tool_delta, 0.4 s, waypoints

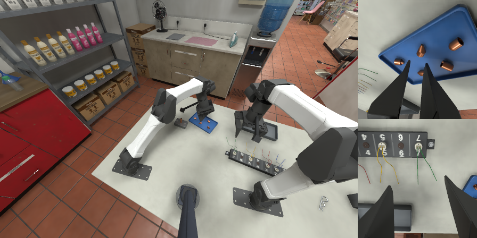R 312 489 301, -1 100 -2, -97 0 22, 75. L 139 592 504, 34 92 -21, 3 21 98, 21. Camera 642, 0 76 65, 100 0 0

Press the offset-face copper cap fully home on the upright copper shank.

R499500500500500501500 L505501513505498513500
